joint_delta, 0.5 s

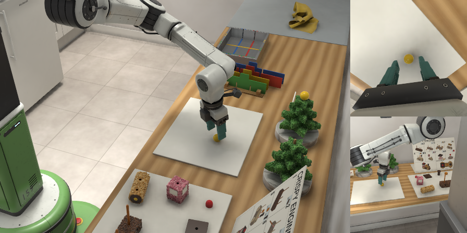R joints -85 68 112 100 -54 -72 102, 689 219 56, 11 14 -98, 79 -61 0, 53. Torso joints 602. Base. Camera 972 -904 971, -29 75 -60, 93 36 0

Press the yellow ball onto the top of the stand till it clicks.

R506483510468512521511500 B500500500
